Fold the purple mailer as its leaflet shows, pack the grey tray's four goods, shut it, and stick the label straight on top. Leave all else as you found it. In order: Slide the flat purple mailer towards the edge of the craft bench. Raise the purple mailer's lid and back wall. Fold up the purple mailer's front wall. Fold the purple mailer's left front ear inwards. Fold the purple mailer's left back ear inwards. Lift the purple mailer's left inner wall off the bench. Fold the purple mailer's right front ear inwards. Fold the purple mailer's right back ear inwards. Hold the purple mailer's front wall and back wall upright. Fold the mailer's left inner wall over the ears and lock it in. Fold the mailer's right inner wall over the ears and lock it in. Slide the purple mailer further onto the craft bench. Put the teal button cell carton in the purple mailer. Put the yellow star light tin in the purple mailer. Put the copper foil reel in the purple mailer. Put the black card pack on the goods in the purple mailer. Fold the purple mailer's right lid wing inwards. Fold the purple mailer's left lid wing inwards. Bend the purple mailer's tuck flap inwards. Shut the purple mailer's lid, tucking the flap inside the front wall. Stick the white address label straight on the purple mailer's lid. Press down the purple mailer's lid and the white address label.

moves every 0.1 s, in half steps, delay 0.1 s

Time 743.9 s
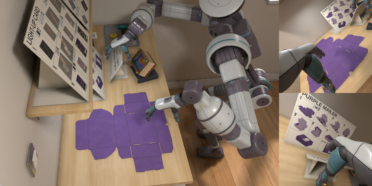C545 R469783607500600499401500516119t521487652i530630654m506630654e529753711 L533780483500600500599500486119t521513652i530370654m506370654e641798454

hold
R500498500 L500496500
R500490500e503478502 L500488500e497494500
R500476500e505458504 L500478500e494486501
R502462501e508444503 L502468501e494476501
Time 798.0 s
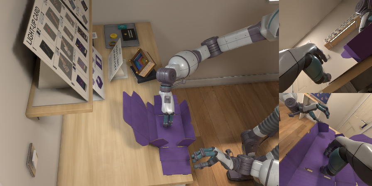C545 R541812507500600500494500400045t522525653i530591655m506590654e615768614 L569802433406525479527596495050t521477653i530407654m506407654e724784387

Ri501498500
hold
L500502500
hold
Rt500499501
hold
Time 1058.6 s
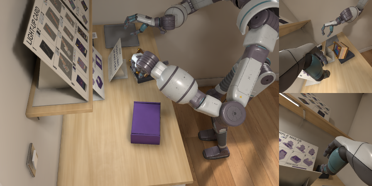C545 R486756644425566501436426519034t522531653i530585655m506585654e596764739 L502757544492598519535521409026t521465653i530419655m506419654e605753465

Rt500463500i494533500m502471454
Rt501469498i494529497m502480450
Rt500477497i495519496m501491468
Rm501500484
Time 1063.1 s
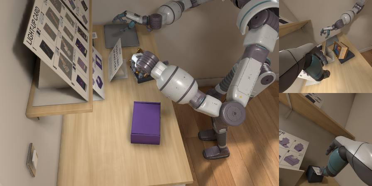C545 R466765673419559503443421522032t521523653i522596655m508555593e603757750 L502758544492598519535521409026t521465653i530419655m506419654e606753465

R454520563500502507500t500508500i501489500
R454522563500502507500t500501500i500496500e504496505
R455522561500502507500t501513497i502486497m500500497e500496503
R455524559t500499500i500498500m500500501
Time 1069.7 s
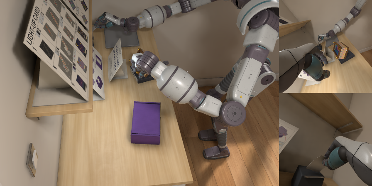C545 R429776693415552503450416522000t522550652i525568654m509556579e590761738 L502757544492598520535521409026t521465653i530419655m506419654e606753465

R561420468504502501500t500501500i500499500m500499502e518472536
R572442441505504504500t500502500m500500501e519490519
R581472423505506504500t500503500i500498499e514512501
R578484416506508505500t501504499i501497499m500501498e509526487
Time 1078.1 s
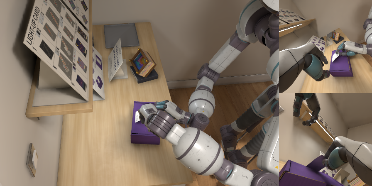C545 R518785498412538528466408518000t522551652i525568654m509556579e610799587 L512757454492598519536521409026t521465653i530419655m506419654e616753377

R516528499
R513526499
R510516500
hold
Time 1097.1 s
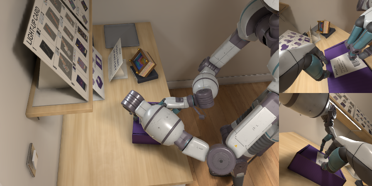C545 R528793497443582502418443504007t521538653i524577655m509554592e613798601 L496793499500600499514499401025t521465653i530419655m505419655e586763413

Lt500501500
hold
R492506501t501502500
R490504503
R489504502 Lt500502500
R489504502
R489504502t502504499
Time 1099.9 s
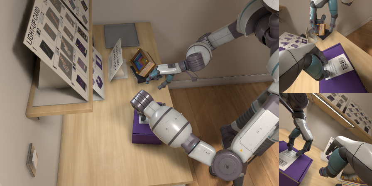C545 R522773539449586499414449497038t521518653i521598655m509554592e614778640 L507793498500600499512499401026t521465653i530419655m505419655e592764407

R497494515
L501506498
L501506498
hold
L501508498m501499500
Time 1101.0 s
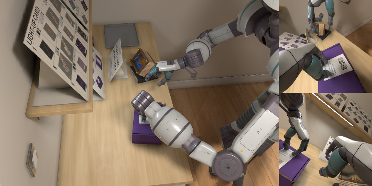C545 R521772542450587498413450497038t521518653i521598655m509554592e615775645 L508793498499600499512499401025t520464653i530418654m506419654e593765407

L534510498m499499501
L536508499i500501501
L534508498
L534510498
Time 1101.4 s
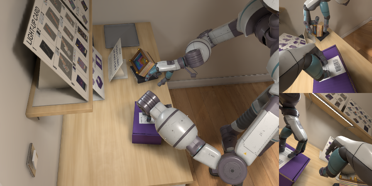C545 R522772542450587498413450497038t521518653i521598655m509554592e615775645 L514793498499600499513499401026t522465653i529420655m505419654e597766404

L533510499i501499500
L533508499
L534508498
L534508498i500498501m501499501
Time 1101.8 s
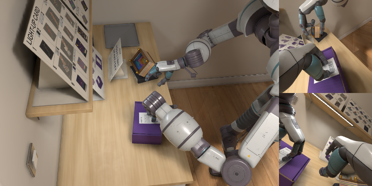C545 R521772542450587498413450497038t521518653i521598655m509554592e615775645 L521793498499600499513499401026t522465653i530420654m505419654e601767401

L531508498
L526508499
Li500498500
hold
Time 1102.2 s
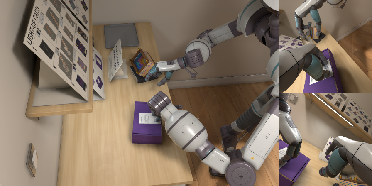C545 R522772542450587498414450497038t521518653i521598655m509554592e615775645 L526793497499600499513499401026t522465653i530419655m506419655e605768398

hold
hold
L493508500t500496500i500503500m500503500
L477508501t500495500i500504500m500505500
L463508500i500504500
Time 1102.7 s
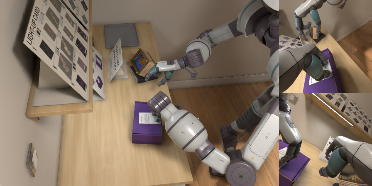C545 R522772542450587498414450497038t521518653i521598655m509554592e615775645 L526793498500600499512499401023t522464653i530420654m506421654e605768398

L458506499t499495500i500504500m500504500
L459508502i500504500m500504500
L459508502t498496500m500504501
L460508501t498496500i500503501m500504501
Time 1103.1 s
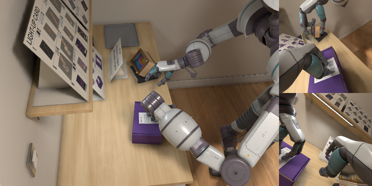C545 R522772542450587498414450497038t521518653i521598655m509554592e615775645 L518793498500600499512499401011t523458653i530427654m506427654e600767402

L458508499t498496500i500503501m499504501
L459508502t498496500i500504500m499504500
L460508501t499496500i500505500m500504500
L470508500t498496500i500504500
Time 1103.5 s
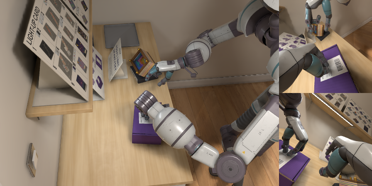C545 R522772542450587498414450497038t521518653i521598655m509554592e615775645 L511793498500600499512499401000t523453653i530432654m506433654e595766405

L483508500t498499500i500503500
Lt498495498i500502499
hold
hold
L497486500t498499499i500498500m500497500
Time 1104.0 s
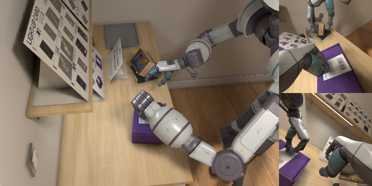C545 R522772542450587498414450497038t521518653i521598655m509554592e615775645 L508793498500600498512498401000t524451653i530435654m506435654e593765407

L498462496t498512500i500486501m500490500
L496440475503494502500t499525501i500478501m500476501
L497436450506488502500t499530501i499476501m500472501
L498448422510482503500i500479499
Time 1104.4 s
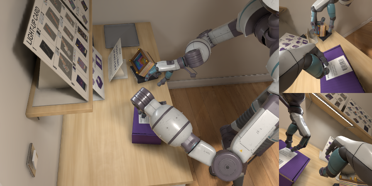C545 R521772542450587498413450497038t521518653i521598655m509554592e615775645 L507786497499600499514499401017t522461653i530423655m506425654e592763405

L497462406512478504500i500487499m500488499
L495474398512474504500m500495500
L494476399512474504500i500498500
L494476399512476504500m500499500
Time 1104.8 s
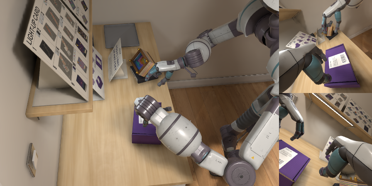C545 R521772542450587498413450497038t521518653i521598655m509554592e615775645 L506777479496600506528507404059t521482654i530402654m506403654e601760393

R500502500 L496474400512476504500
L496476403512476504500
L497478409510478503500
L497484429508482503500
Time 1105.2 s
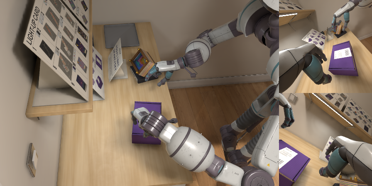C545 R521772542450587498413450497038t521518653i521598655m509554592e615775645 L505772459492599514544516412060t521482653i530402654m506402654e614758382

L497488453506488502500
L498498479
L498498493
hold
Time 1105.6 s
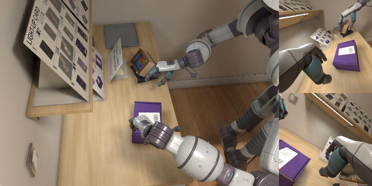C545 R521772542450587498413450497038t521518653i521598655m509554592e615775645 L505769448489598518552521417060t521482654i530402654m506402654e620757378

L500500500
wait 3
L500502503
hold
hold
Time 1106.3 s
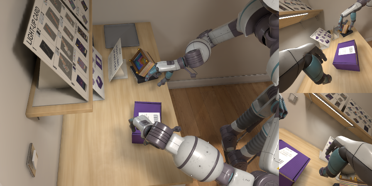C545 R521772542450587498413450497038t521518653i521598655m509554592e615775645 L504769448489598518552521417060t521482654i530402654m506402654e620757378

hold
hold
hold
hold
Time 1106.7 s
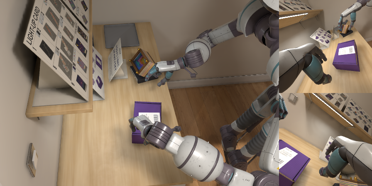C545 R521772542450587498413450497038t521518653i521598655m509554592e615775645 L505769449489598518552521417060t521482654i530402654m506402654e620757378

hold
hold
hold
hold
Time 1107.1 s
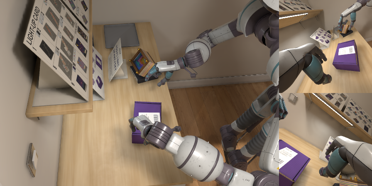C545 R521772542450587498413450497038t521518653i521598655m509554592e615775645 L505769449489598518552521417060t521482654i530402654m506402654e620757378

done
